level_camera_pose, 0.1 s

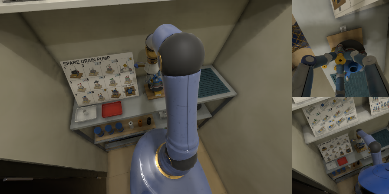R 36 528 506, 1 100 0, 53 -1 85, 19, tips 0 -18 145, 15 8 146, -16 8 146. Base. Head -11 55. Camera 675, 0 81 58, 100 0 0
R509632377501600500553499585019t500500500i500500500m500500500 B500500500 E500500

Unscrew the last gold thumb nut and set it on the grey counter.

R509632377501600500506500600004t500510495i486492492m515492491
